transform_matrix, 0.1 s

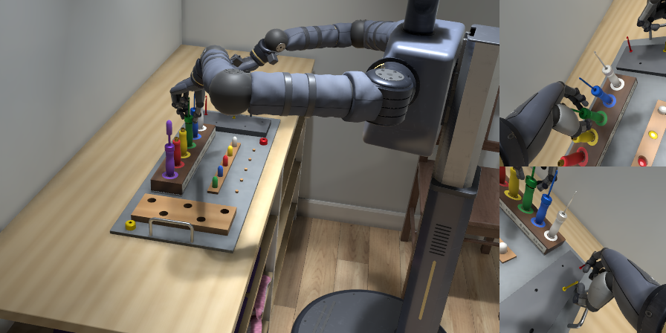R 596 -175 103, 11 6 -99, 87 47 12, 13, tips 17 27 106, 18 66 108, 6 44 74, -10 40 66, -21 39 59. L 609 94 142, 1 4 -100, -94 35 1, 26, tips 15 -27 124, 24 -67 125, 7 -67 125, -10 -40 62, -21 -39 56. Base. Camera -101 1437 854, 31 -81 -50, -92 -39 5
right matrix: -0.475 0.873 0.108 0.596 0.880 0.472 0.059 -0.175 0.001 0.124 -0.992 0.103; gripper: 0.013; thumb: 0.017 0.027 0.106; index: 0.018 0.066 0.108; middle: 0.006 0.044 0.074; ring: -0.010 0.040 0.066; little: -0.021 0.039 0.059
left matrix: -0.351 -0.936 0.006 0.609 -0.936 0.351 0.038 0.094 -0.038 0.008 -0.999 0.142; gripper: 0.026; thumb: 0.015 -0.027 0.124; index: 0.024 -0.067 0.125; middle: 0.007 -0.067 0.125; ring: -0.010 -0.040 0.062; little: -0.021 -0.039 0.056
base: 0.000 0.000 0.000

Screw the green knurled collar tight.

right matrix: -0.476 0.873 0.109 0.596 0.880 0.472 0.059 -0.175 0.001 0.124 -0.992 0.103; thumb: 0.017 0.026 0.107
left matrix: 0.086 -0.996 -0.010 0.611 -0.996 -0.086 0.038 0.094 -0.038 0.007 -0.999 0.142; thumb: 0.014 -0.027 0.124; middle: 0.007 -0.067 0.126; ring: -0.010 -0.039 0.064; little: -0.021 -0.039 0.059
